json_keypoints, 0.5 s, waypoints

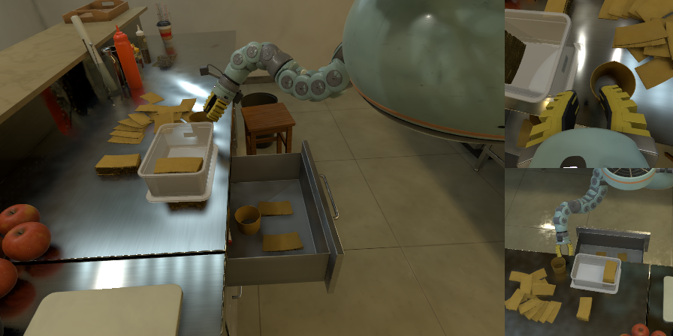R 428 430 296, -19 62 -77, 95 30 0, 32. Camera -386 303 725, 77 0 -63, -3 -100 -5
{"arm": {"points": [450.7, 356.0, 387.4, 403.1, 422.1, 295.5, 452.8, 437.6, 295.7]}}

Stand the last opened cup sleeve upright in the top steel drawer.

{"arm": {"points": [444.1, 383.0, 340.9, 399.0, 450.2, 248.8, 447.0, 464.5, 249.4]}}
